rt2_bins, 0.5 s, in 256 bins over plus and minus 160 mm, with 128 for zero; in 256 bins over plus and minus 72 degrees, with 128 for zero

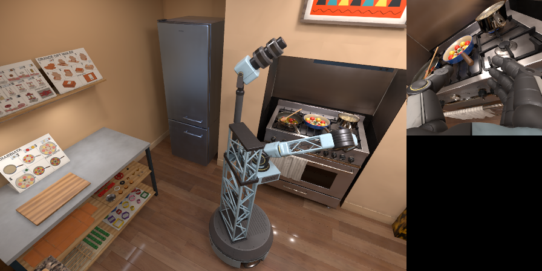R 893 117 226, 54 78 -30, 58 -61 -54, 80, tips 0 -59 176, 30 46 178, 0 45 178, -30 45 178. Base. Camera -670 -1003 1288, 23 79 -57, 96 -28 0

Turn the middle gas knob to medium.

0 114 78 80 191 189 122 186 128 141 128 128 114 128 128 114 128 128 115 128 128 128 128
